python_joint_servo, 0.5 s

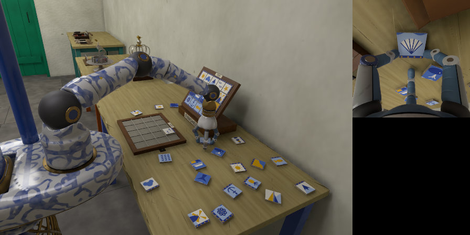R joints -34 74 -53 68 56 65 44, 631 74 16, -3 -4 -100, 45 -89 2, 54, tips 0 -37 146, 30 19 146, -27 16 145. Torso joints 584. Base. Camera 91 -673 626, 40 79 -47, 90 -43 4
arm.servo_j([-0.600, 1.300, -0.921, 1.188, 0.969, 1.128, 0.764])
arm.gripper.move(0.054)
arm.move_thumb(0.000, -0.037, 0.146)
arm.move_index(0.030, 0.019, 0.146)
arm.move_middle(-0.027, 0.016, 0.145)
torso.move(0.584)
base.move(0.000, 0.000, 0.000)

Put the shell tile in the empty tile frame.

arm.servo_j([-0.630, 1.261, -0.932, 1.240, 0.961, 1.134, 0.781])
arm.gripper.move(0.032)
arm.move_thumb(0.000, -0.027, 0.144)
arm.move_index(0.021, 0.010, 0.143)
arm.move_middle(-0.020, 0.012, 0.143)
